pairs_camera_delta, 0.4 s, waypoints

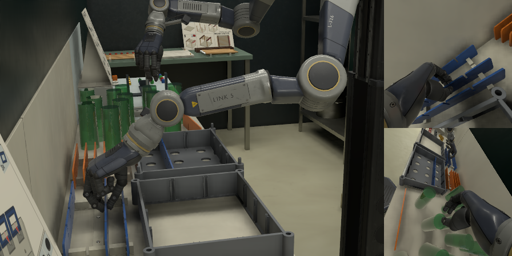R -119 -165 1625, 3 96 27, -27 27 -93, 14, tips 15 32 125, 24 61 125, 6 61 125, -10 40 66, -21 39 60. L -175 155 1043, -6 96 26, 98 1 17, 0, tips 16 -41 123, 23 -55 125, 6 -55 124, -10 -41 57, -21 -40 52. Base. Camera 475, -3 -96 -27

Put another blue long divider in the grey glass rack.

R: position x=+0 y=+0 z=+0 grip=-1 thumb thumb_x=+0 thumb_y=+1 thumb_z=-1 index index_x=+0 index_y=-1 index_z=+0 middle middle_x=+0 middle_y=-1 middle_z=+0 ring ring_x=+0 ring_y=+0 ring_z=+0 little little_x=-1 little_y=+0 little_z=+0 | L: position x=-1 y=-38 z=-11 thumb thumb_x=+1 thumb_y=-10 thumb_z=-4 index index_x=-1 index_y=+7 index_z=-3 middle middle_x=+0 middle_y=+5 middle_z=-2 ring ring_x=+0 ring_y=-1 ring_z=-1 little little_x=+0 little_y=+0 little_z=+0 | base forward=+0 left=+0 turn_left=+0.0
